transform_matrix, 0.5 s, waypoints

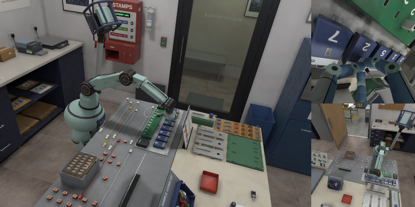R 632 57 947, 0 48 -88, 0 88 48, 5, tips 0 -5 142, 12 2 145, -13 2 145. Base. Camera 880 -1430 2023, -21 82 -53, 95 29 8
matrix: -1.000 -0.002 0.004 0.632 0.000 0.875 0.484 0.057 -0.005 0.484 -0.875 0.947; gripper: 0.005; thumb: 0.000 -0.005 0.142; index: 0.012 0.002 0.145; middle: -0.013 0.002 0.145
base: 0.000 0.000 0.000

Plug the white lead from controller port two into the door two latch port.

matrix: -1.000 -0.003 0.006 0.631 0.000 0.853 0.522 0.056 -0.007 0.522 -0.853 0.936; gripper: 0.013; thumb: 0.000 0.008 0.133; index: -0.017 -0.009 0.124; middle: 0.016 -0.009 0.124
base: 0.001 0.000 0.000
